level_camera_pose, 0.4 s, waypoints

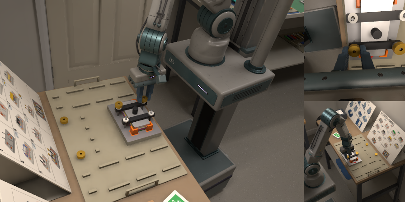R 65 664 764, 0 100 0, -87 0 -49, 23. Base. Camera 746, 9 66 75, 99 -14 0
R516666441500600500413500451023 B500500500

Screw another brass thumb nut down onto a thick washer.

R516666441500600500408500538000
